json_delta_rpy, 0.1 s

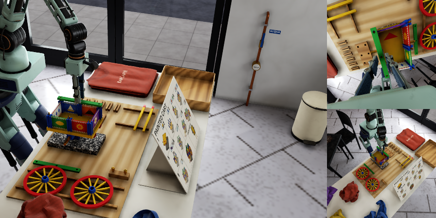R 425 -186 215, -1 0 -100, -1 -100 0, 26. Base. Camera 955 -1403 1070, -12 81 -57, 98 19 7

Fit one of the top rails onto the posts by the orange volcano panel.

{}
